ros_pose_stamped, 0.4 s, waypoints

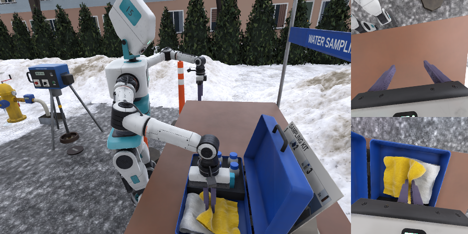R 358 -680 59, 4 -1 -100, -96 29 -4, 8. L 504 238 158, 0 0 -100, 30 96 1, 100. Base. Camera 219 -1204 667, 6 91 -42, 100 -8 -5
right_pose: {position: {x: 0.3582, y: -0.6805, z: 0.0594}, orientation: {x: -0.597, y: 0.802, z: -0.016, w: 0.012}}
right_gripper: {position: 0.0080}
left_pose: {position: {x: 0.5036, y: 0.2381, z: 0.1582}, orientation: {x: 0.150, y: 0.989, z: 0.002, w: 0.001}}
left_gripper: {position: 0.0997}
base: {forward: 0.0000, left: 0.0000, turn_left: 0.000}

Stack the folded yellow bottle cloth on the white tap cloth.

right_pose: {position: {x: 0.3557, y: -0.6800, z: 0.0580}, orientation: {x: -0.597, y: 0.802, z: -0.016, w: 0.012}}
right_gripper: {position: 0.0059}
base: {forward: 0.0000, left: 0.0000, turn_left: 0.001}
